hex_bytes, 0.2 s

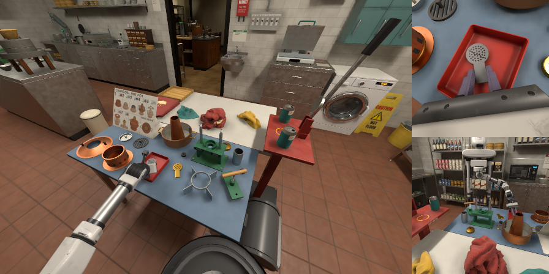R -322 654 481, -14 75 65, 98 0 20, 26. Base. Head 7 41. Camera 675, 0 65 76, 100 0 0

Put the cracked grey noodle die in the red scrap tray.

7F87FC8088097FF7F7AB4800800800800800
